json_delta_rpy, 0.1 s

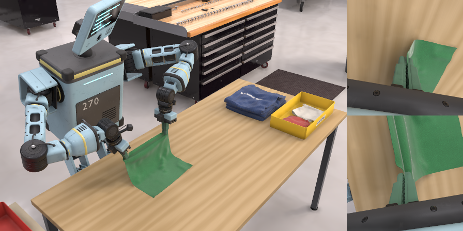R 325 -58 140, -2 38 -93, 100 1 -2, 2. L 327 208 142, 0 -6 -100, 100 1 0, 2. Base. Camera 1406 -871 1138, -59 63 -51, 74 68 -2

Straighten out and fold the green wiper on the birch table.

{"right": {"position": {"x": 8.8, "y": 0.2, "z": -3.8}, "rotation": {"roll": -1.0, "pitch": 0.9, "yaw": 0.0}, "grip": 0.00}, "left": {"position": {"x": 7.0, "y": 0.4, "z": -4.3}, "rotation": {"roll": 0.2, "pitch": 1.2, "yaw": 0.0}, "grip": 0.00}}
